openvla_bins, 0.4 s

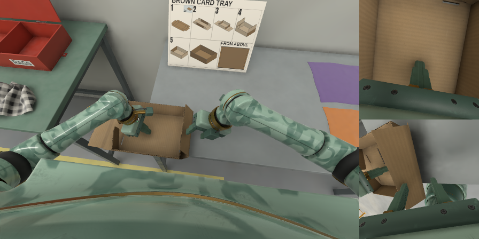R 59 50 554, -42 38 82, 90 30 32, 50. L -135 50 651, 34 47 81, -21 88 -42, 0. Base. Head 7 63. Camera 1400, 0 -45 -89

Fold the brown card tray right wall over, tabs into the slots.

127 128 129 128 128 128 116 128 128 128 128 128 128 0 128 128 128 128 128
